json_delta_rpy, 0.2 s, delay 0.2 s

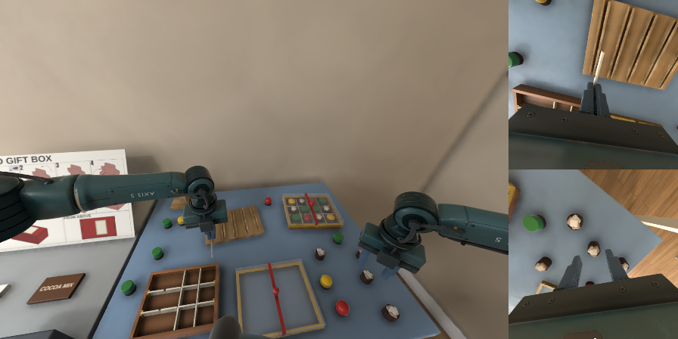R 302 -350 62, 0 0 -100, -70 -72 0, 44. L 456 75 67, 3 0 -100, 8 -100 0, 2. Base. Camera 117 -12 519, 83 -11 -55, -13 -99 0

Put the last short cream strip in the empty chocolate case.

{"left": {"position": {"x": -37.3, "y": 29.9, "z": -0.1}, "rotation": {"roll": 0.0, "pitch": -0.6, "yaw": -0.9}, "grip": 0.00}}
